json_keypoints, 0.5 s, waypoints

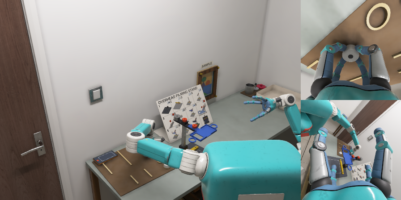R 391 -106 405, -28 96 -7, 96 28 1, 126, tips 0 -73 123, 72 0 123, 0 72 123, -72 0 123. L 509 468 31, 0 1 -100, -73 -68 -1, 32, tips 0 22 122, 22 0 122, 0 -24 122, -23 0 122. Base. Camera -1064 450 1253, 88 0 -47, -1 -100 -3
{"right": {"points": [424.9, -220.6, 412.9, 321.0, -126.4, 403.9, 461.1, -85.1, 405.2], "thumb": [0.0, -72.5, 123.2], "index": [72.4, 0.0, 123.3], "middle": [0.0, 72.4, 123.3], "ring": [-72.4, 0.0, 123.3]}, "left": {"points": [509.1, 466.9, 151.1, 490.4, 450.9, 30.9, 528.2, 486.0, 31.4], "thumb": [0.0, 21.6, 122.0], "index": [22.3, 0.0, 122.1], "middle": [0.0, -23.5, 122.2], "ring": [-22.9, 0.0, 122.2]}, "base": [0.0, 0.0, 0.000]}

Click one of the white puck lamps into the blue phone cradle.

{"right": {"points": [423.8, -220.2, 413.3, 319.9, -126.1, 404.3, 460.0, -84.7, 405.6]}, "left": {"points": [481.9, 450.7, 199.6, 486.8, 445.1, 78.4, 511.5, 472.1, 83.8], "thumb": [0.0, -10.7, 98.7], "index": [-20.3, 0.0, 85.0], "middle": [0.0, 20.3, 84.9], "ring": [20.7, 0.0, 85.0]}}
